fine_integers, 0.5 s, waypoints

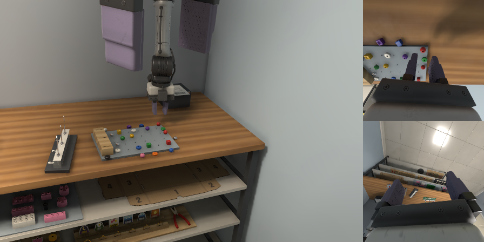R 632 -125 528, 0 0 -100, 0 -100 0, 94. L 76 526 75, 0 0 -100, 61 80 0, 28. Base. Camera 855 -385 610, -54 73 -43, 78 62 8
63236,-12486,52801,31415,-8,-2,9400,7601,52643,7519,10027,29742,58,2808,0,0,0

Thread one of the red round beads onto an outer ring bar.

63227,-12486,52796,31415,-10,-10,9400,7533,52489,2566,10023,29746,31,2807,-1,-5,0
